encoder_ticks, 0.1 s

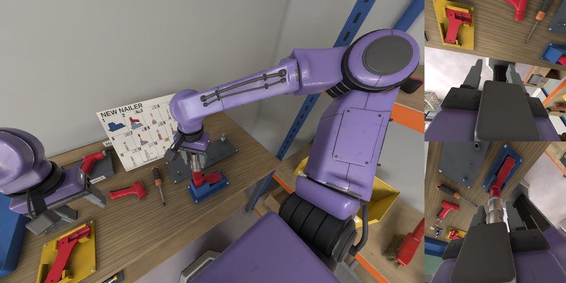R joints 157 39 41 124 -23 -84 129, 385 -160 229, 0 0 -100, -76 -65 0, 46. L joints 142 43 59 119 -25 -98 90, 399 142 252, 2 1 -100, -6 -100 -1, 56. Torso joints 704. Base. Head -34 46. Camera 117 -46 621, 57 -39 -72, -57 -82 0
3833,2489,2516,3460,1785,1094,3519,46,3667,2540,2725,3401,1761,929,3071,56,704,0,0,2048,1656,2572

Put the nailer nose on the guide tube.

3854,2508,2562,3415,1862,985,3547,43,3666,2540,2725,3402,1760,930,3071,56,704,0,0,2048,1657,2571
